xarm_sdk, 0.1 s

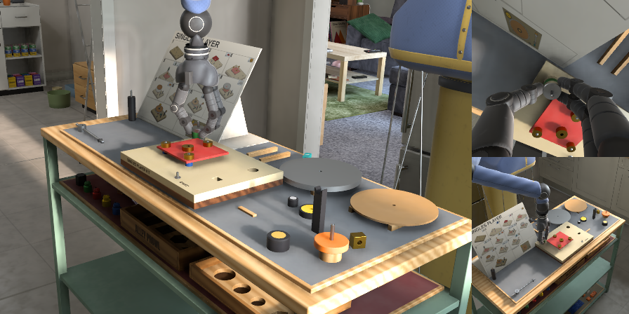R 710 -333 85, -2 1 -100, -46 89 1, 22, tips 0 -23 176, 15 22 178, -15 22 178. Base. Camera 1512 808 500, -60 -73 -33, -78 62 3
arm.set_servo_cartesian([710.3, -332.6, 84.8, 179.2, -0.6, -152.3])
arm.set_gripper_position(123)
arm.move_thumb(0.0, -22.8, 175.8)
arm.move_index(15.2, 21.7, 177.6)
arm.move_middle(-15.2, 21.9, 178.1)
base.move(0.0, 0.0, 0.0)

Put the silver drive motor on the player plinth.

arm.set_servo_cartesian([710.7, -332.7, 84.8, 179.2, -0.5, -152.3])
arm.set_gripper_position(41)
arm.move_thumb(0.0, 2.9, 164.8)
arm.move_index(15.2, 1.9, 169.8)
arm.move_middle(-15.2, 0.1, 170.0)
